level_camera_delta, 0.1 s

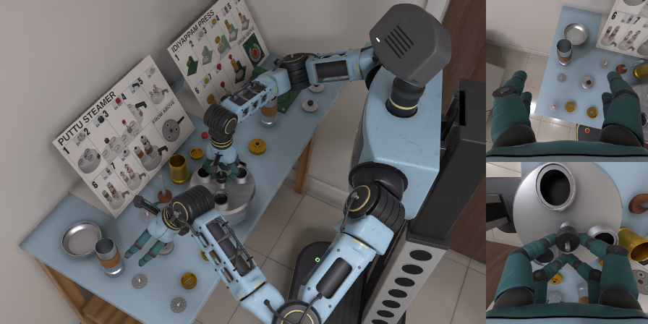R -57 1136 853, 0 100 0, -97 0 26, 24, tips 18 -19 130, 19 21 130, -19 5 131, -19 -4 131. L -224 1010 577, -55 81 17, 30 0 95, 112, tips 19 66 131, 19 -66 131, -19 -66 131, -19 66 131. Base. Camera 2022, 0 79 62, 100 0 0

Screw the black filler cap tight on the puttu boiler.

R509500491500579501485t500527486i500461477m500462468r500539467 L500501500t500500500i500500500m500500500r500500500 B500500500
